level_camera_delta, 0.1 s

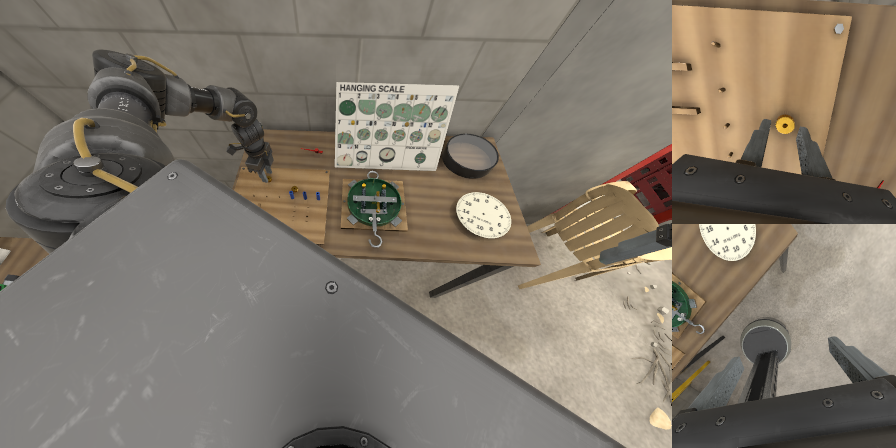R 458 317 74, 0 100 0, 83 0 -56, 110. L -270 692 566, 0 100 0, 22 0 97, 35. Base. Head 34 63. Camera 725, 0 89 45, 100 0 0

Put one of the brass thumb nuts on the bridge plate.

R500500500500500500500 L501509501 B500500500 E500500
